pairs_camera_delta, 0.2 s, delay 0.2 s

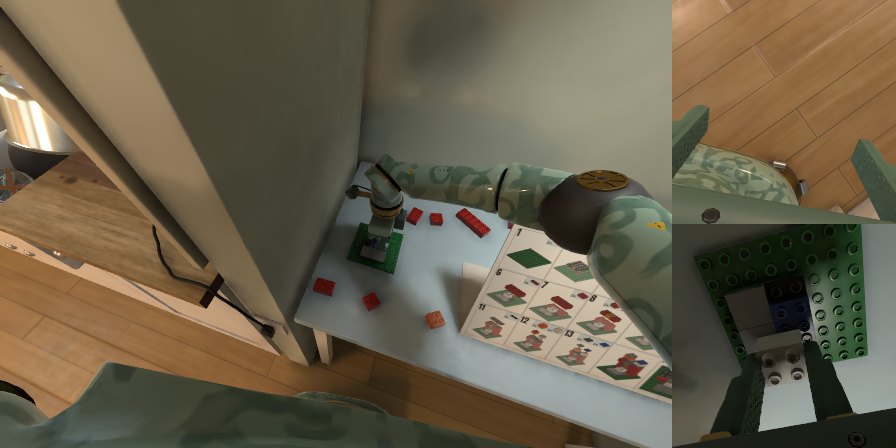R 120 42 663, 10 62 78, 35 -75 56, 31. L -331 619 598, -33 67 67, -40 -74 54, 110. Base. Camera 1361, 0 -59 -81

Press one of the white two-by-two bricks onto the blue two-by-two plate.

R: position x=-14 y=-9 z=+15 rotation rx=+0.5 ry=-0.1 rz=+0.0 grip=-8 | L: position x=+0 y=+0 z=+0 | base forward=+0 left=+0 turn_left=+0.0
